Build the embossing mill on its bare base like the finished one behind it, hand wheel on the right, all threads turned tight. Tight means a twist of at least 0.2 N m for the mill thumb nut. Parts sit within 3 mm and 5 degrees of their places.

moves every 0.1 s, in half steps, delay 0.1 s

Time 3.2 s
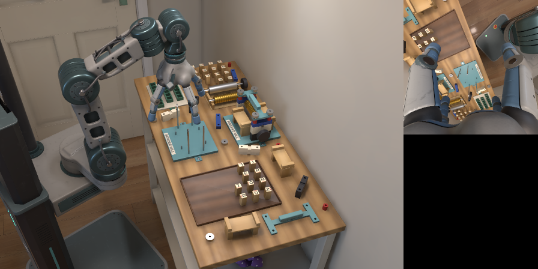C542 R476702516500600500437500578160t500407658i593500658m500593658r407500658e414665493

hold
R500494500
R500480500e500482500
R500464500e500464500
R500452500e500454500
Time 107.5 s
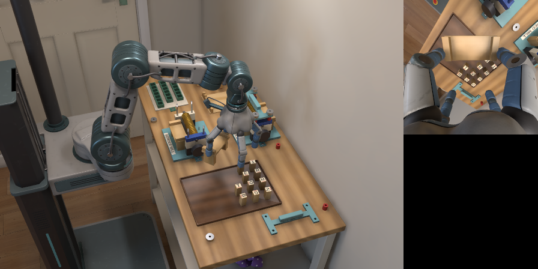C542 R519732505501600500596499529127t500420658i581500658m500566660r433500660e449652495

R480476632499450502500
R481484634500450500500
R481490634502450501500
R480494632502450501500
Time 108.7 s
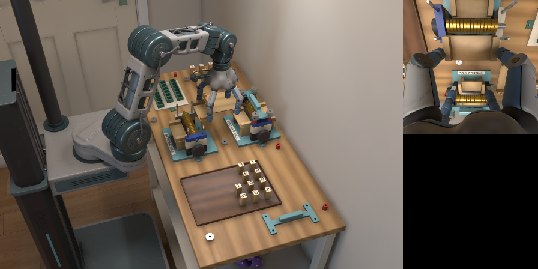C542 R511743565500600499547501589127t500420658i581500658m500566660r433500660e460655520

hold
hold
hold
hold
hold
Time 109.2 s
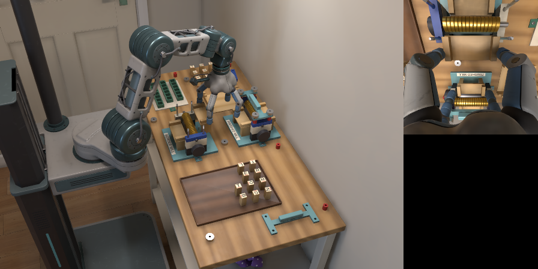C542 R511745565500600500547500588127t500420658i581500658m500566660r433500660e460655521

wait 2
R500518500
R498538499
R496550500
R496548500
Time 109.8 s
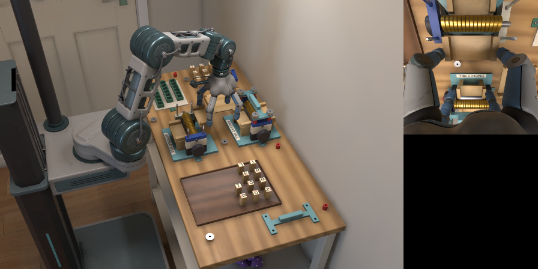C542 R511749565500600500547500588127t500420658i581500658m500566660r433500660e461656521

R498536499
R500524500
R500518500
R500518500t500506502i490501502
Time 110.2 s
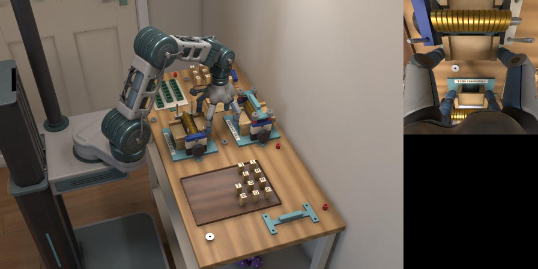C542 R510757565500600500547500588127t500420658i581500658m500566660r433500660e463658523

R502514501t500502501i497500501
R504512501t500499500i501500500m500501500r499500500
Rt500497500i503500500m500504500r496500500
Rt500495500i504500501m500506501r494500501
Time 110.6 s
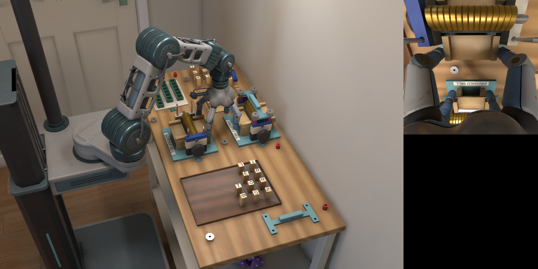C542 R511760566500600500547500588129t500419658i583500658m500566660r433500660e464659524

Rt500491500i510500500m500517500r483500500
Ri509500499m500517498r483500498
Rt500497500i502500499m500514497r486500497
Rm500508497
